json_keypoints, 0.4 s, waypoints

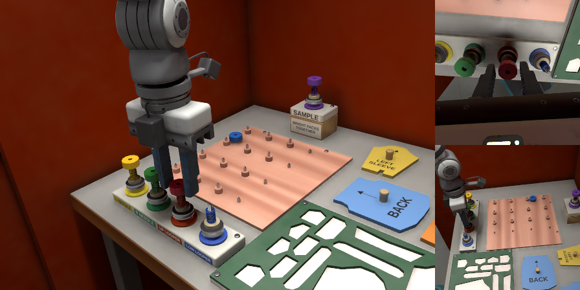R 449 -54 76, -1 0 -100, -38 -93 0, 36. Base. Camera 7 -243 368, 86 25 -45, 23 -97 -9
{"arm": {"points": [449.7, -53.9, 195.6, 459.3, -28.0, 75.5, 438.1, -79.9, 75.7]}, "base": [0.0, 0.0, 0.000]}

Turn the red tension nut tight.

{"arm": {"points": [448.8, -54.0, 195.4, 454.9, -36.8, 75.3, 440.8, -71.1, 75.5]}, "base": [0.0, 0.0, 0.001]}
